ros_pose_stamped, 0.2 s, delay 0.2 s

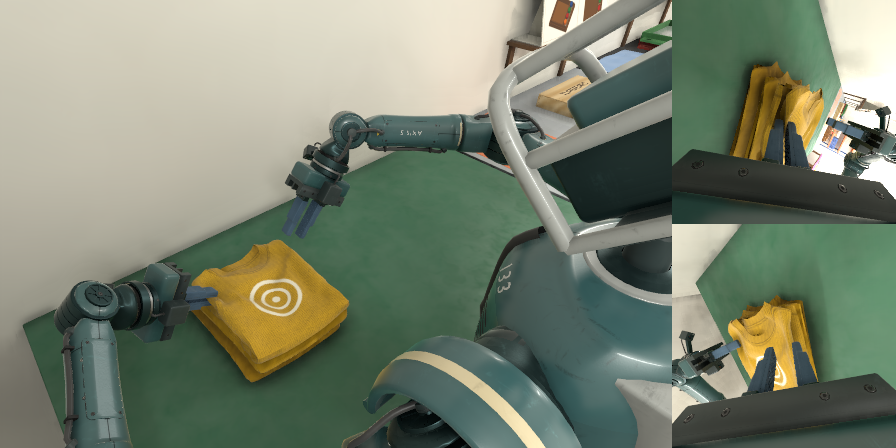R 536 45 108, 4 59 -81, -6 -80 -59, 24. L 526 240 71, 17 -80 -57, 11 -56 82, 5. Base. Camera -24 410 638, 61 -50 -62, -65 -76 -1
right_pose: {position: {x: 0.5364, y: 0.0453, z: 0.1084}, orientation: {x: -0.950, y: 0.035, z: -0.011, w: 0.311}}
right_gripper: {position: 0.0237}
left_pose: {position: {x: 0.5264, y: 0.2398, z: 0.0709}, orientation: {x: 0.882, y: 0.089, z: 0.049, w: 0.460}}
left_gripper: {position: 0.0045}
base: {forward: 0.0000, left: 0.0000, turn_left: 0.000}

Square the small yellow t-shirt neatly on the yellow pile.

right_pose: {position: {x: 0.5218, y: 0.0623, z: 0.1255}, orientation: {x: -0.963, y: 0.049, z: -0.012, w: 0.265}}
left_pose: {position: {x: 0.5262, y: 0.2398, z: 0.0712}, orientation: {x: 0.882, y: 0.089, z: 0.049, w: 0.460}}
left_gripper: {position: 0.0041}
